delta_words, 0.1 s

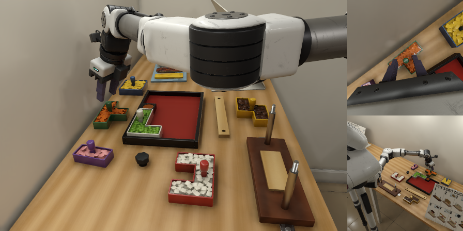R -206 324 686, -32 93 20, 52 0 85, 40. Base. Camera 407, -2 51 86, 100 4 0

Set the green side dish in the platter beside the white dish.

R down 27 B500500500
